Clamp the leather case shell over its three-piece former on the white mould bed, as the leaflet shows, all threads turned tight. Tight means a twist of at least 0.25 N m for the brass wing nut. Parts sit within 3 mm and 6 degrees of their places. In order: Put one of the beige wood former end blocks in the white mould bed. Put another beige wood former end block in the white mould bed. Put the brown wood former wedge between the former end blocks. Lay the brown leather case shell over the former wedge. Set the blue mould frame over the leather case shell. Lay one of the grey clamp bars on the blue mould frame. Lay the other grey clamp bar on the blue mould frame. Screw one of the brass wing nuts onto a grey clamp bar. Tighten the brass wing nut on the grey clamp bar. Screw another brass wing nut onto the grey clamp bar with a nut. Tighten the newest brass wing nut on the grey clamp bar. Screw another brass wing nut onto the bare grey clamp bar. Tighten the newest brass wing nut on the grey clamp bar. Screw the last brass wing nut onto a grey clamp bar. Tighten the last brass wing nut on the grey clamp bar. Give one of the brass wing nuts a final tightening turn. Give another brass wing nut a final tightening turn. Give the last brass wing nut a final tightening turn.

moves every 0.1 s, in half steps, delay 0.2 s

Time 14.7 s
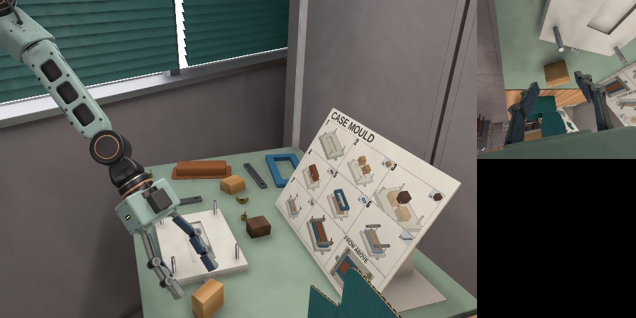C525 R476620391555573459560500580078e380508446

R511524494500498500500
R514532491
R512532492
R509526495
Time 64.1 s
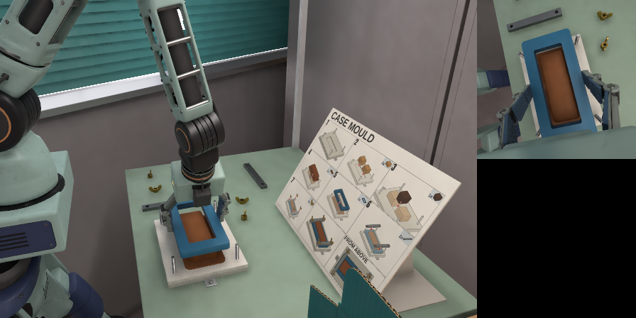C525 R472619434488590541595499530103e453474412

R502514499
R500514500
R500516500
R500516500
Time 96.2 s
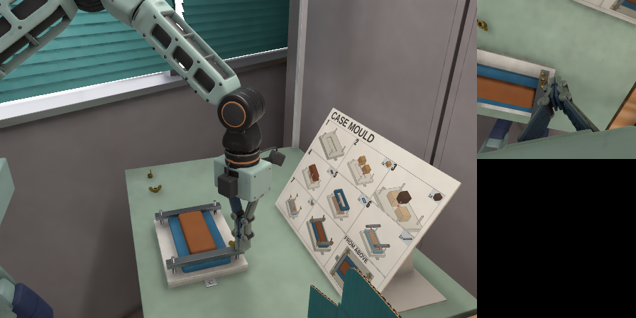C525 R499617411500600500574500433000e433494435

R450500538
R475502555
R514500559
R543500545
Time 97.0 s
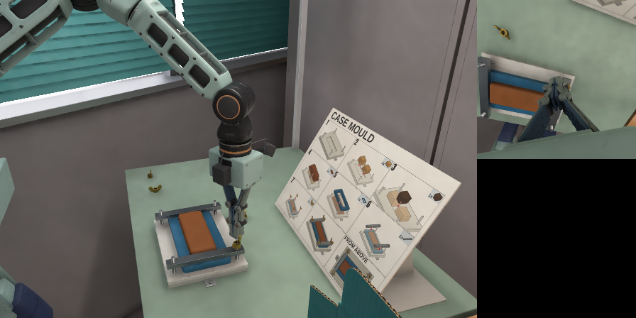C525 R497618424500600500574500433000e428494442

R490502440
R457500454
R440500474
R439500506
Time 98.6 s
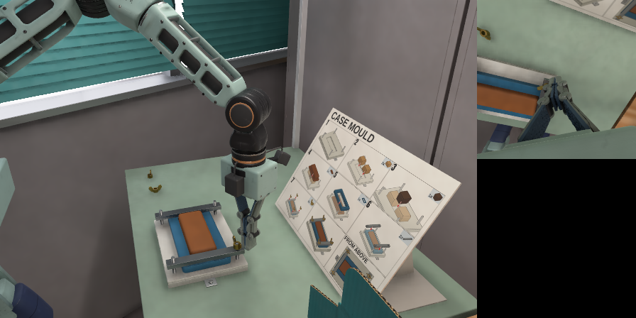C525 R500619412500600500574500433000e433495435

R443502532
R466500554
R506500559
R539500552
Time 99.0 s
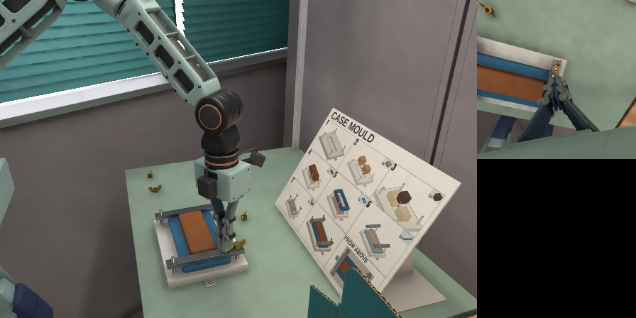C525 R489619416501600500574499433000e426490438

R558500533
R563500504
R557500470
R535500448
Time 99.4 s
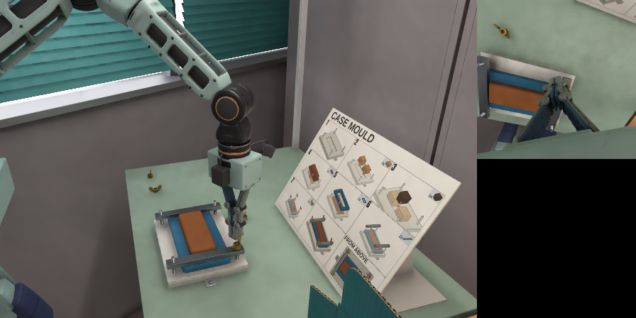C525 R498619423500600500574500433000e430496441

R498502439
R465500447
R445500462
R439502494
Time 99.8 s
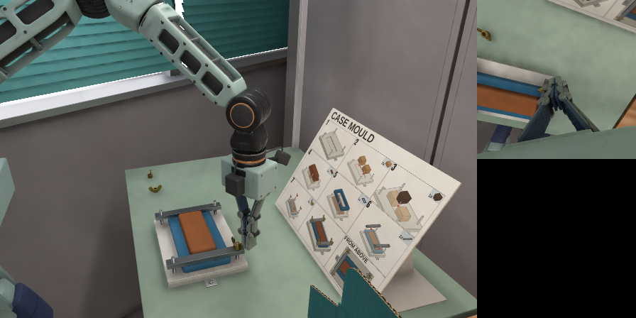C525 R501619414500600500574500433000e434497436

R441502531
R462502551
R499500559
R535500553
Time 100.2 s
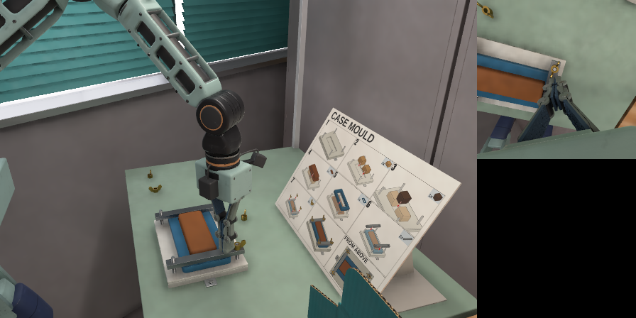C525 R489619414501600500574499433000e428490436

R553500539
R561500511
R559500474
R539500448
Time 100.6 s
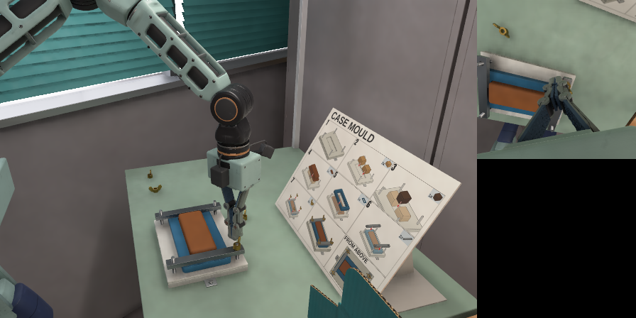C525 R497619424500600500574500433000e428494441

R502500438
R467500446
R449500462
R450500479
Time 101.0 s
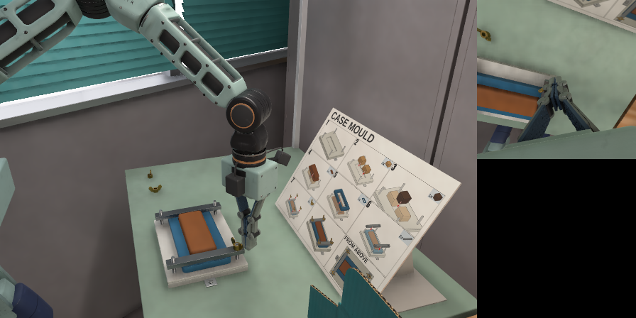C525 R501619414500600500574500433000e434497437

R473496496
R492486501
R500472500
R500472500
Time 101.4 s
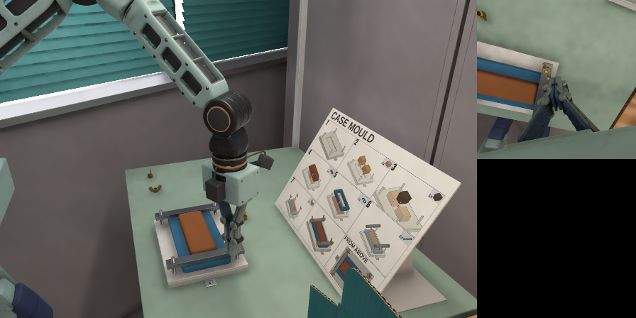C525 R494618410501600500574499433000e430492435

R500486500
hold
hold
hold
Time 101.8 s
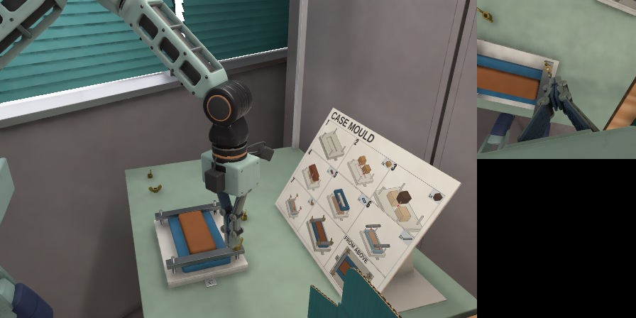C525 R494614410501600500574499433000e428489435

R500486513505500496540
R502472529511498490540
R502478550518496483540
R502496569523496481532
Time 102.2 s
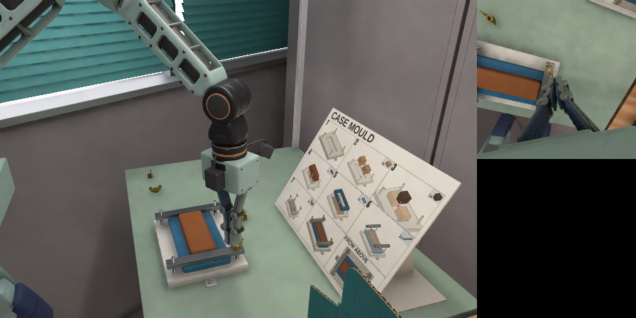C525 R494612412503600503574500433006e428488434

R506508580525496481500
R506512585526494478500
R504514585528494478500e503486461
R503514583528494478500e512492460
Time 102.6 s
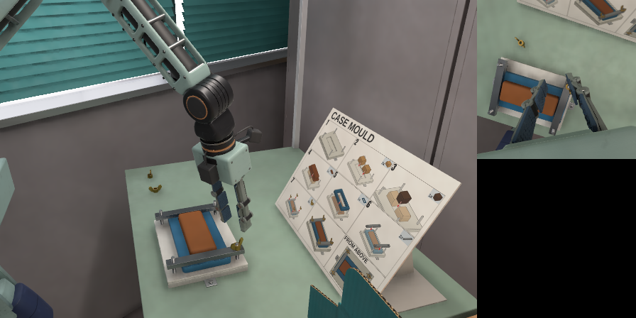C525 R495612430518596522577500436043e424480427

R505516583528494478500e522502461
R504518579529496480500e528512471
R505520570526496483500
R507522559522496484500
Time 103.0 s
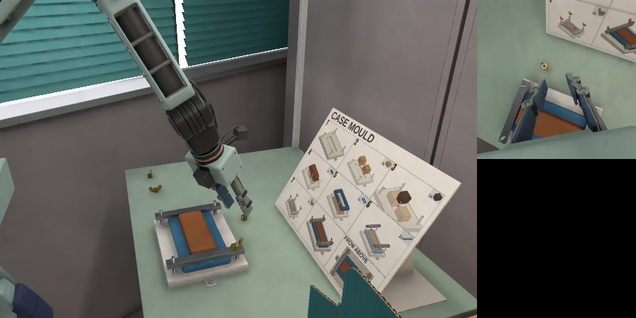C525 R496616447531585541579500439043e427481420

R508526542513498489500
R507528527506498494500
R503516516
hold
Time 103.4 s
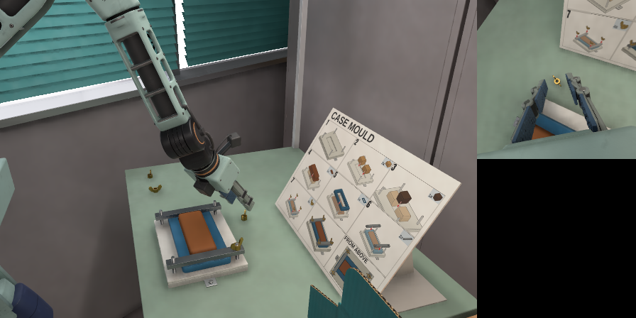C525 R497620457537578550580500440043e432485422

hold
hold
R503516503
R507532508
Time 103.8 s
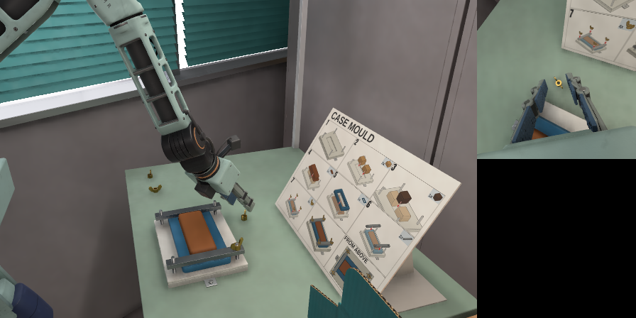C525 R497622458537578551581500441043e433488423

R508538512
R508534510
R506528506
R504522505
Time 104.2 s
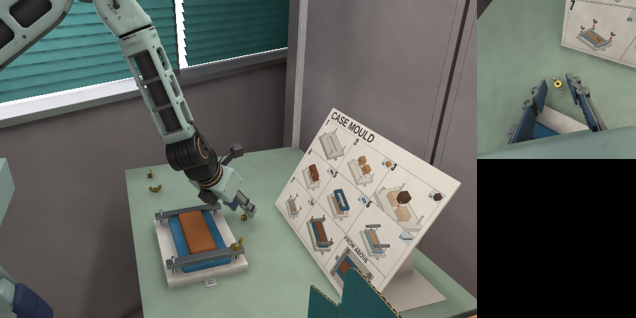C525 R499629460537578551581500441043e437494426

R503510503
R500504500
hold
hold
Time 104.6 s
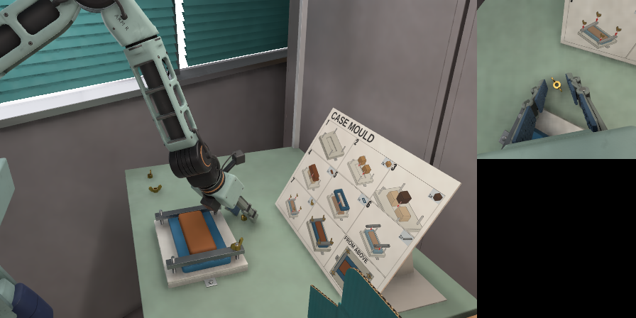C525 R500632460537578551581500441044e438496427

R500500500500500500460
R500500500500500500460
R500500500500500500460
R500500500500500500466
hold
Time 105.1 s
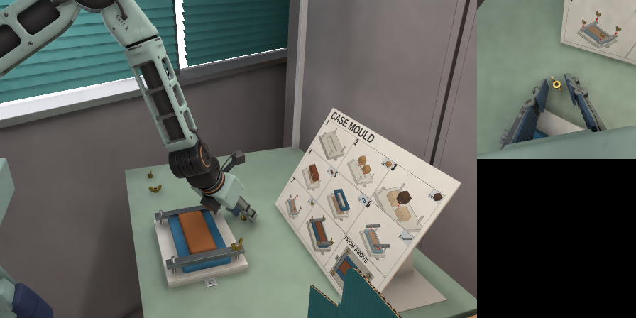C525 R499632460537578551581500441033e438496427

hold
hold
hold
R500496500
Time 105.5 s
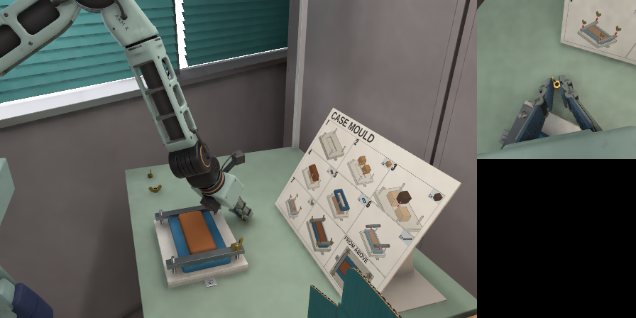C525 R499632460537578551581500441014e438496427

R499474498
R496448493500498500500
R483436476500494500500
R472438455501488502500
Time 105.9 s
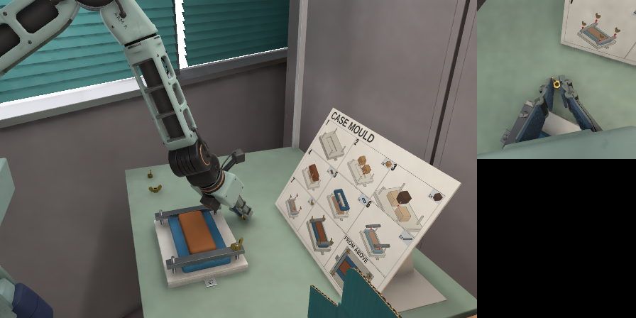C525 R499628460537578551581500441014e436492425

R460452433501484502500
R451468419500484500500
R448480416500484500500
R447488414501482502500
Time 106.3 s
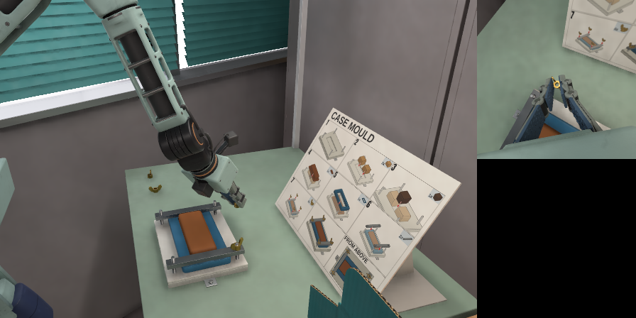C525 R494617451533578553585500447014e431483418

R446490411501482502500
R444490411501482502500
R444490411501482502500
R447492413498482501500
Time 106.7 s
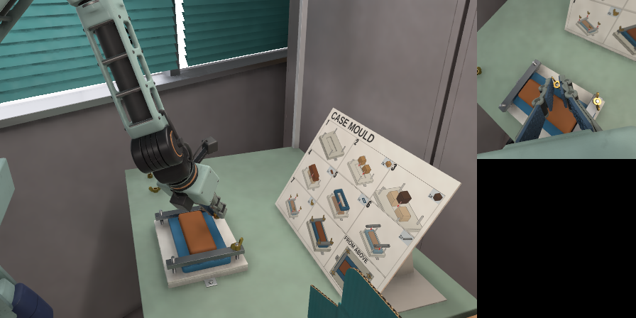C525 R481612430526577558591500459014e429478405

R447492413498482501500
R448494416501482502500
R452500421501484502500
R459508436501486502500
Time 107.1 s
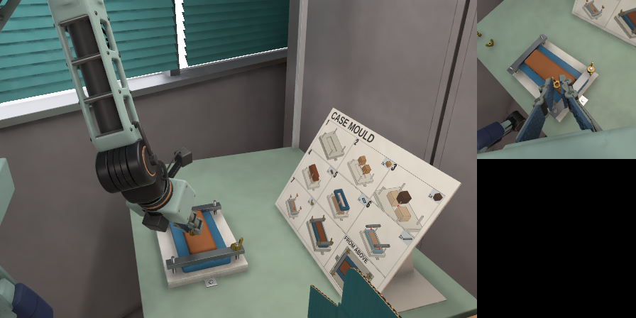C525 R471610414520578560595499469014e428477398

R472520463
R487530486
R495522498
hold
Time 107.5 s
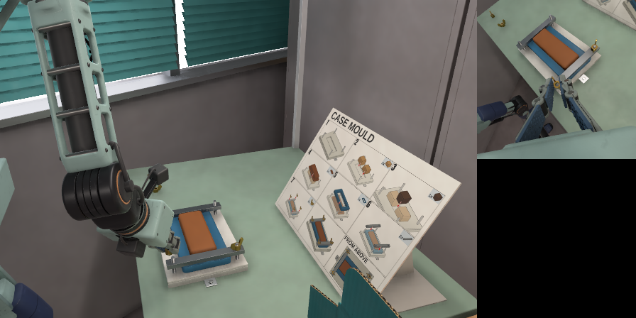C525 R462612401514577562598500478014e431479391

R500500500
hold
R501500504
R505502513
